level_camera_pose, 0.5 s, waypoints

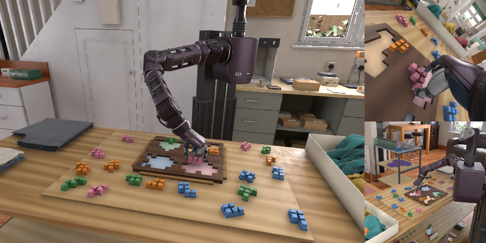R 60 396 667, 1 100 2, 98 -1 -19, 30, tips 13 10 104, 13 66 105, 5 38 53, -8 36 47, -18 35 43. Base. Camera 444, 1 36 93, 100 -3 0
R515599417501600502598499481030t500500500i500500500m500500500r500500500l500500500 B500500500

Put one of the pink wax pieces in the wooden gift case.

R515602417501600502598499481014t501513499i501488498
